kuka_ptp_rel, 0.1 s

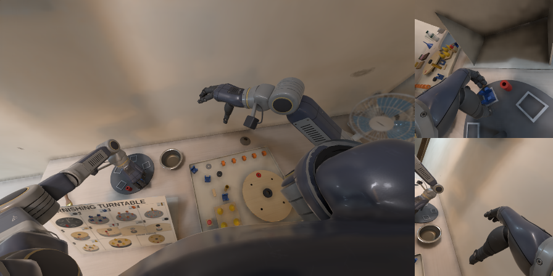R joints 79 63 -75 129 73 -56 3, 432 -149 421, 32 27 -91, 70 58 42, 96, tips 15 -12 123, 21 106 124, 4 106 125, -13 107 122, -28 104 102. L joints 40 59 -107 47 99 -85 -143, 409 268 39, 3 2 -100, 86 50 3, 56, tips 15 -11 125, 24 -82 125, 6 -82 126, -10 -41 64, -22 -40 57. Torso joints 689. Base. Head -17 57. Camera 100 -21 787, 52 -16 -84, -30 -95 0

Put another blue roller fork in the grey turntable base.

L: SET_little({little_x 0.9, little_y 0.2, little_z 1.1})
